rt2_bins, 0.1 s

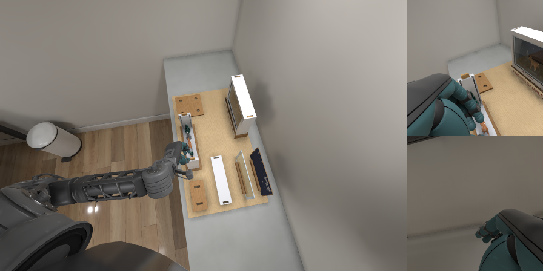R 303 -250 1199, 93 -5 36, -36 0 93, 96, tips 15 -12 123, 21 106 124, 4 106 125, -13 107 122. L 331 170 254, 21 -25 -94, -78 -62 -1, 15, tips 15 -31 124, 23 -62 125, 6 -59 125, -10 -40 66. Base. Head 29 68. Camera 209 27 914, 32 18 -93, 48 -88 0

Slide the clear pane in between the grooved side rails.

0 128 128 128 128 128 128 0 128 128 128 128 128 128 128 128 128 128 128 128 128 128 128 128 128 128 234 128 127 128 128 129 128 128 129 128 128 128 128 128 128 128 128 128
